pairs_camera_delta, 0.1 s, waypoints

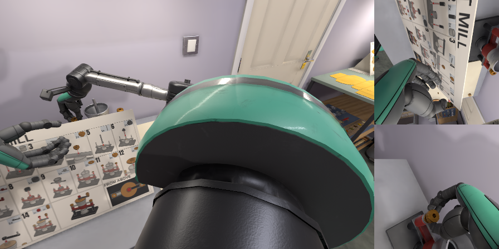R -437 -24 655, -7 78 63, -89 -33 31, 17, tips 8 30 125, 29 61 126, 12 64 125, -10 42 62, -22 41 56. L -312 22 404, 53 -36 77, 8 -88 -47, 30, tips 15 -24 124, 21 -69 126, 4 -69 125, -12 -70 122, -28 -72 109. Base. Head -73 38. Camera 565, 4 -78 -62

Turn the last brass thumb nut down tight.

R: position x=+0 y=+0 z=-1 rotation rx=+0.5 ry=+0.3 rz=-0.4 grip=-13 thumb thumb_x=+11 thumb_y=+11 thumb_z=-3 index index_x=-7 index_y=-4 index_z=-2 middle middle_x=-6 middle_y=-8 middle_z=-2 ring ring_x=+0 ring_y=+0 ring_z=+0 little little_x=+1 little_y=+0 little_z=-1 | L: position x=+0 y=+0 z=-1 rotation rx=-0.1 ry=+0.1 rz=+0.3 grip=+1 thumb thumb_x=+0 thumb_y=+0 thumb_z=+0 index index_x=+0 index_y=+1 index_z=+0 middle middle_x=+0 middle_y=+0 middle_z=+0 little little_x=+0 little_y=+0 little_z=+0 | base forward=+0 left=+0 turn_left=+0.0 | head pan=+0.9 tilt=+0.2
